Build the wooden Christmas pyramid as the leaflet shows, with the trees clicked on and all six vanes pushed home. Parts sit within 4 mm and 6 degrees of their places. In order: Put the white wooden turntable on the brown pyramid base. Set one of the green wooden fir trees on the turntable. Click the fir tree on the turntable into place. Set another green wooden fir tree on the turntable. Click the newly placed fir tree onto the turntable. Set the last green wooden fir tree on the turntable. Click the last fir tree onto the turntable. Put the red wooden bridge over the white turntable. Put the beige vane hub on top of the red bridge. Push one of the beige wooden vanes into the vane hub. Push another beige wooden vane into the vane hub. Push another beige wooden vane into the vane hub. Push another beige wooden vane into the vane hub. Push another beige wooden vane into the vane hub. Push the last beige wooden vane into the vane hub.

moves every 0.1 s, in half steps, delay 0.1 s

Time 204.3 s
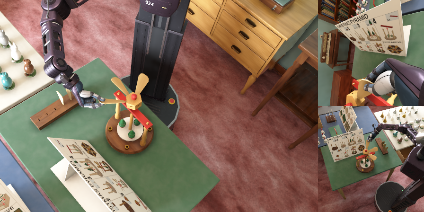C559 R478746390599509493489582444000t513532605i520544606m506544605r492536548l482535543e428715473

R507498517501508504500l501500501
R501498531503514511500
R501496546505520517500t501506498r500500501
R504496555506524519500l500500501
R510496560508526519500
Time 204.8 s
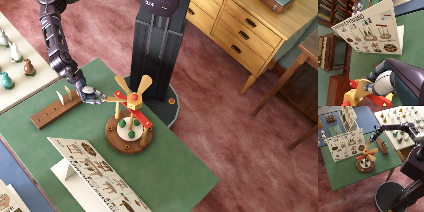C559 R479747394598515485479582447000t513532605i520543606m505544606r492535550l482534545e423711479

R515496558510526518500i499497498
R521496556513526517500
R527496555515528516500
R530496551517528516500e494486508
R533496546517526514500e500490494
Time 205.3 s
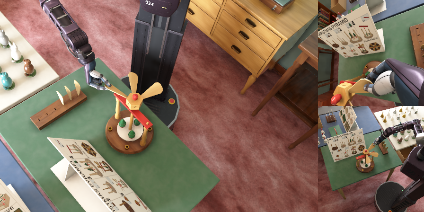C559 R482746408588532466456581462000t513532605i519543605m505544606r492535551l482534546e417703488

R532496536514524511500
R526498525511518507500
R517500516507510504500
R508500506504504501500
hold
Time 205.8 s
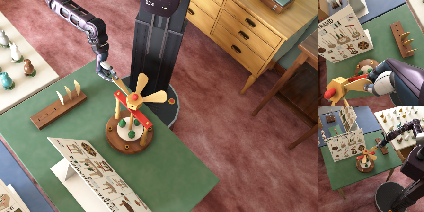C559 R488746417578543455444580480000t513532605i519543605m505544606r492535551l482534546e418702486

hold
hold
hold
Rt499506498i500497499
hold
hold
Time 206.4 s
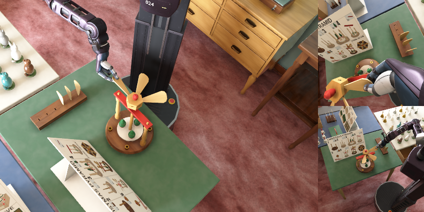C559 R488746417578543455444580481000t513532605i520543605m505544606r492535551l482534546e418702486

R502500499t500503499i499499500m500499499
Rt501500500i499500500m500499500
R502502499t500498500i500502500m500502500
R502502499t500499500i500501500m500501500
R500502500t500498500i500503500m500503500
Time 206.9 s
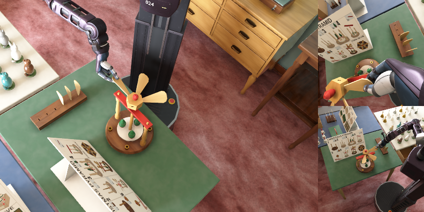C559 R488746416578543455444581481002t513530605i520545605m505545606r492535551l482534546e418702486

R500502500t500499500i500501500m500501500
R500502500t500494500i500509500m500509500r500500502l500500501
R498500501r500499503l500499502
R479488513r500498503l500499503
R456478526499498502500r500499503
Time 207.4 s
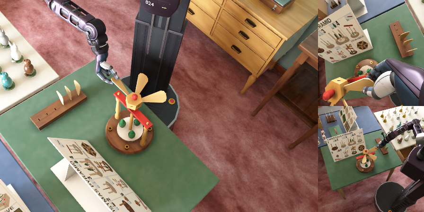C559 R487747416578543455444581481016t513525605i520553605m505554606r492534553l482533547e418703486

R433486533500494513500
R424502531499488523500m500499500l500500501
R430520523499484532500
R440532514500482534500t500501500
R448540507500482535500
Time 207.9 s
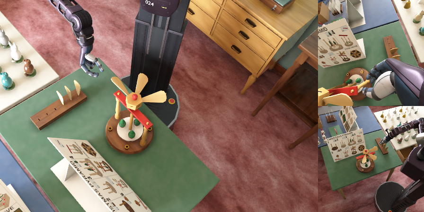C559 R470747423573555461434570474018t513524605i520554605m505554606r492534555l482533549e414698499

R447542505498482536500i500499500l501500501
R447542505498482536500
R445542506498482534500e499500511
R445544504498480534500e498498509
R444546500498478534500m500499500
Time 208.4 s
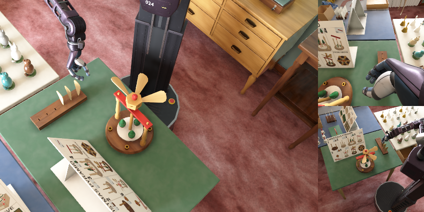C559 R455759425559575471421548462016t513525605i520553605m505554606r492534555l482533550e413698503

R445546498498478534500
R445548498498478534500
R444548496497478532500
R444548496499478532500t500501500i500499500
R444550496499478532500
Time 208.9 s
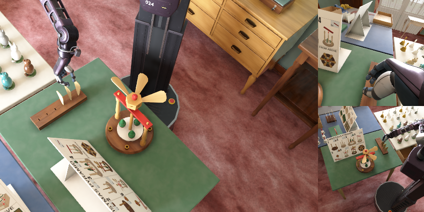C559 R440771425541589479420524445016t513525605i520553605m505553606r492534555l483533550e414700503

R446550495499478532500
R452548494498480528500
R463544495499484523500
R479528498
hold
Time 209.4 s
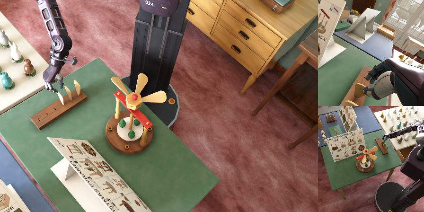C559 R427784424522596484427505432014t513526605i520552605m505553606r492534555l483533550e415704501

R502498499498500501500
hold
hold
R506520498
R509540495
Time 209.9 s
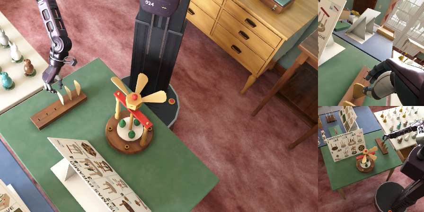C559 R426784424521596484427504431014t513526605i520552605m505553606r492534555l483533550e415705501

R509546495e510520476
R507536496
R505518496
hold
hold
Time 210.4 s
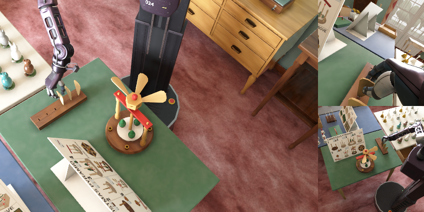C559 R428793423521596484428504431014t513526605i520552605m505553606r492534555l483533550e417709497

Rt500506500i500495500m500494500
hold
Rt500506500i500494500m500494500
Rt500506500i500494500m500494500
R502494499t500506500i500494500m500494500
R503472495502500499500t500505498i500498499m500498498
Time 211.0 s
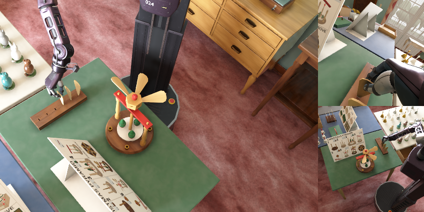C559 R428793422521596484427504431001t513532605i520546606m505545606r492534555l483533550e417709497

R507448483501502496500t501509496i499497498m500497497r500500498l500500498
R522440454504506486500t501511495i499496497
R537448422507510475500t501513496i499496498m500493498r500500497
R547454400510512470500l500500498
R548456398509512468500t501511497i499494498r500500498
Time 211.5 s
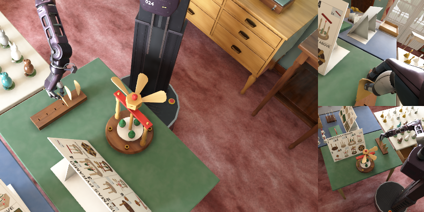C559 R433781412532594486425516435000t513534605i520545606m506545606r492534553l482533548e417705492

R550452410509510466500
R554448423507508462500r500500498l501500498e526484436
R555446440505506461500e522486449
R553448455504504459500e517492466
R551452470504502459500r500500498l500500498
